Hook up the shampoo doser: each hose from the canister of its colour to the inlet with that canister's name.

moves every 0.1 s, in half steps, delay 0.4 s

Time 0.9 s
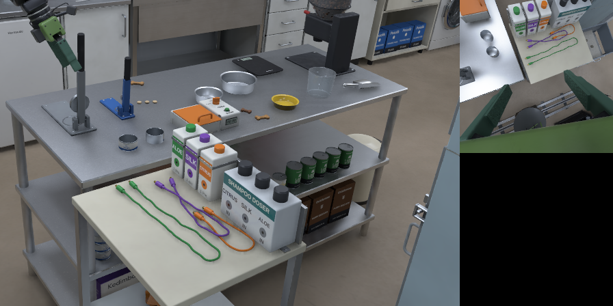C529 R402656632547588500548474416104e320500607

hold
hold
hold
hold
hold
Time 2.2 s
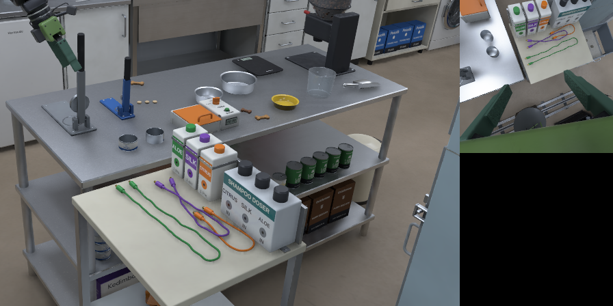C529 R402656632547588500548474416104e320500607

E620431
E596445
E560466
hold
hold
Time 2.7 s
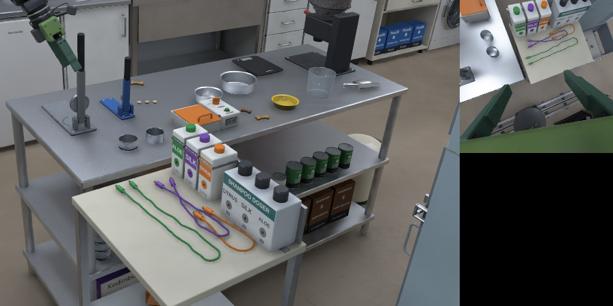C529 R402656632547588500548474416104e320500607

hold
hold
hold
hold
hold
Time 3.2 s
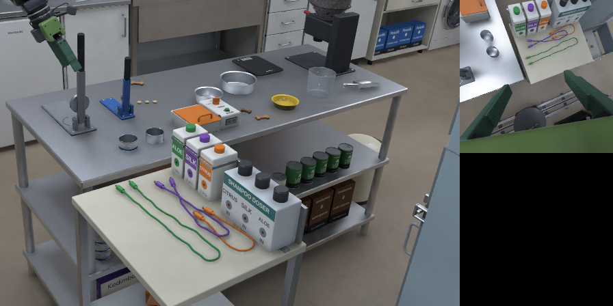C529 R402656632547588500548474416104e320500607

B500497500
B500492501
B500485503
B500478504
B500472505
B501466506
B501461507
B499456508
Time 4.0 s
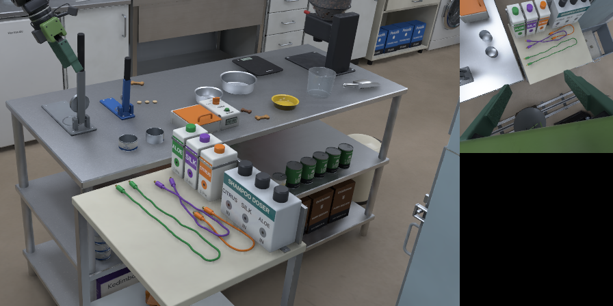C529 R403656630547588500549474416104e322500605

B499451508
B500447509
B499443510
B498439511
B497437511
